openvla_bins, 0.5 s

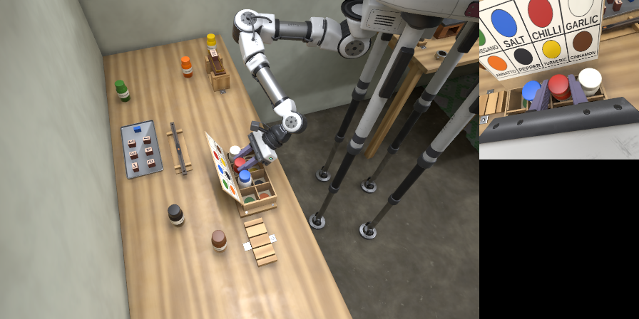R 1 12 1046, -74 55 38, -30 -78 55, 36. Base. Camera 1755, 0 -57 -82

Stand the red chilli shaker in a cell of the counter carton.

129 126 126 128 128 128 118 128 128 128
